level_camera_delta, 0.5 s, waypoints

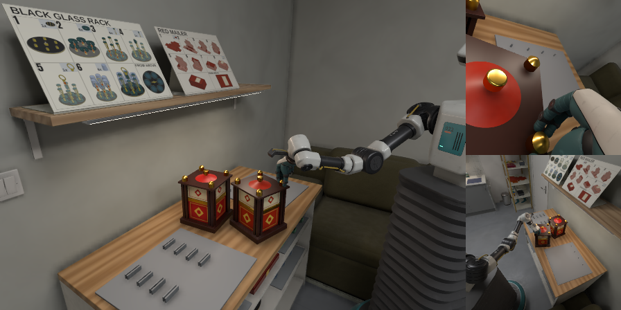R 219 485 1036, 1 100 0, -18 0 98, 27, tips 16 26 124, 24 67 125, 6 68 125, -10 41 57, -22 42 52. Base. Camera 724, 0 33 94, 100 0 0

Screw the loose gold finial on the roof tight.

R500499500500379500502t500499501i500501500m500500500r500499507l501498506 B500500500
